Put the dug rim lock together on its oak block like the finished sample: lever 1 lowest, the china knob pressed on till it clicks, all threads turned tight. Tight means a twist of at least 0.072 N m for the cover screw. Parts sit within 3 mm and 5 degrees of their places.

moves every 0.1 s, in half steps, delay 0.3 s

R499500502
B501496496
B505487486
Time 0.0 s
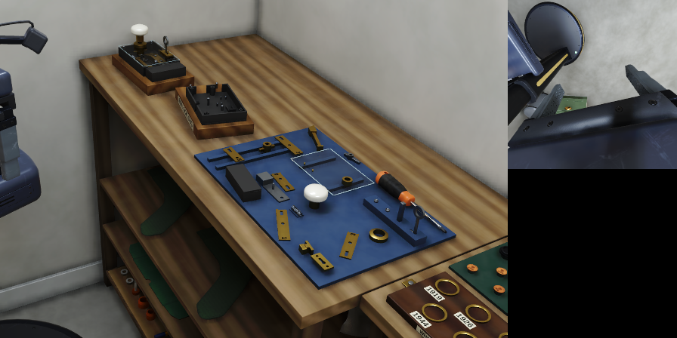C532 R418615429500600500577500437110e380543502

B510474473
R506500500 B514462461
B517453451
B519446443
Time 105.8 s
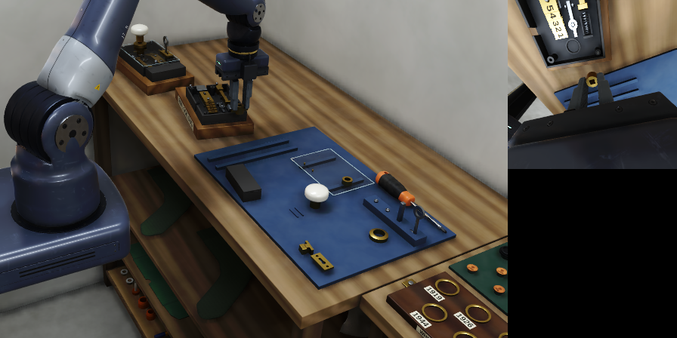C532 R502670586500600499592500540019e460562532

R490522506
R498516499
hold
hold
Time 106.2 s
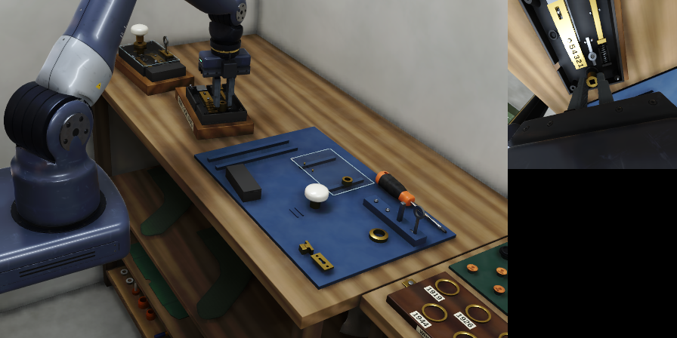C532 R494675594500600499595500531019e456564539

hold
R499500498
R499502496
R501504496
R501504498
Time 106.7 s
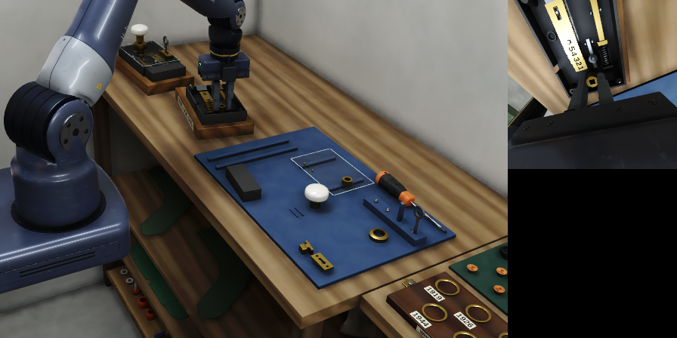C532 R494676594500600499595500531019e457565540

R501504498
R499504498
hold
R499502498
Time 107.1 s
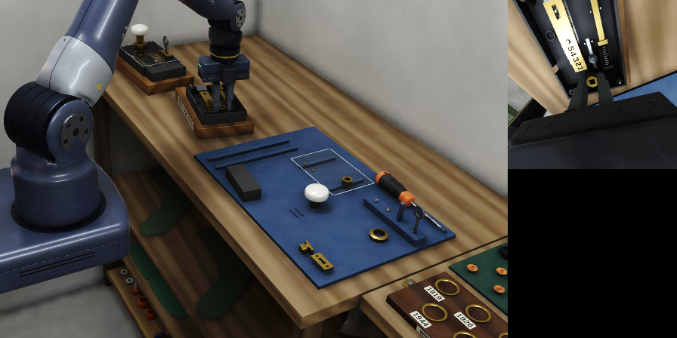C532 R494677594500600499595500531019e457566540

hold
hold
hold
R501498498502500501510
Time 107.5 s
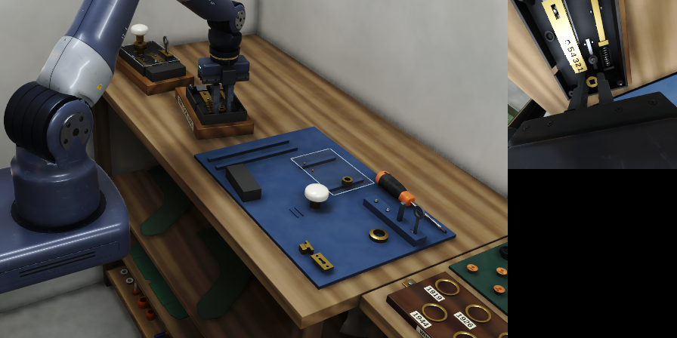C532 R494678594500600499595500531019e457566541

R501498498502500501506
hold
hold
hold
hold
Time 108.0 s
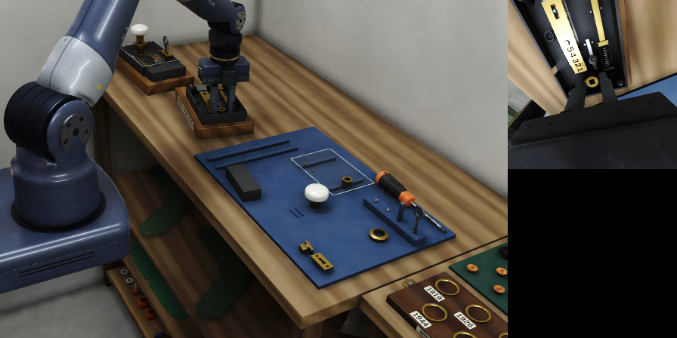C532 R494678594500600500595500531027e457566540

R499488498
R499478496
R504474486
R509478473500500500505
R520486447
